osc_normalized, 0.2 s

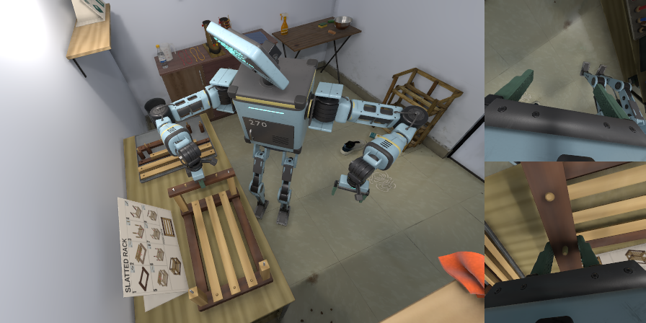R 455 -212 225, 0 0 -100, 75 66 0, 42. L 261 435 135, 0 0 -100, 0 -100 0, 110. Base. Camera 905 265 1084, -56 -30 -77, -37 92 -9

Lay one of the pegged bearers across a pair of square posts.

[-0.003, -0.002, -0.048, 0.000, 0.000, 0.000, 0.42, 0.000, 0.000, 0.000, 0.000, 0.000, 0.000, -1.00, 0.000, 0.000, 0.000]
